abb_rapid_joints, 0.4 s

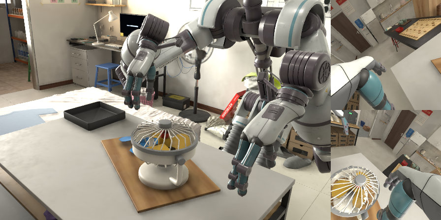R joints 76 32 -41 124 42 -101 41, 662 -59 255, 0 -1 -100, 95 31 0, 72, tips 22 12 153, 34 104 155, 9 104 155. L joints 55 31 6 111 32 -102 6, 724 412 220, 0 0 -100, -100 0 0, 119, tips 21 14 152, 34 -130 154, 9 -130 154. Torso joints 449. Camera 1283 684 586, -66 -66 -36, -72 70 3
T_ROB_R: MoveAbsJ [76.5,31.9,-41.5,123.7,41.8,-101.0,40.7], vmax, fine, tool0;
T_ROB_R: g_MoveTo 71.5;
T_ROB_R: Set_thumb [21.5,12.0,153.1];
T_ROB_R: Set_index [33.6,103.8,154.8];
T_ROB_R: Set_middle [8.6,104.0,154.5];
T_ROB_L: MoveAbsJ [54.8,30.6,5.8,110.6,31.7,-102.2,5.6], vmax, fine, tool0;
T_ROB_L: g_MoveTo 119.0;
T_ROB_L: Set_thumb [21.3,13.7,151.9];
T_ROB_L: Set_index [33.9,-130.3,153.5];
T_ROB_L: Set_middle [8.9,-130.1,154.5];
Set_torso [449.2];

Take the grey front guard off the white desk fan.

T_ROB_R: MoveAbsJ [79.5,24.4,-45.9,118.8,44.2,-96.6,33.2], vmax, fine, tool0;
T_ROB_R: g_MoveTo 62.2;
T_ROB_R: Set_thumb [21.5,19.7,153.2];
T_ROB_R: Set_index [33.6,100.0,154.8];
T_ROB_R: Set_middle [8.6,99.8,154.5];
T_ROB_L: MoveAbsJ [54.7,30.5,5.9,110.6,31.8,-102.1,5.6], vmax, fine, tool0;
T_ROB_L: Set_thumb [21.4,13.5,151.9];
T_ROB_L: Set_index [34.0,-130.3,153.7];
T_ROB_L: Set_middle [8.4,-130.1,154.5];
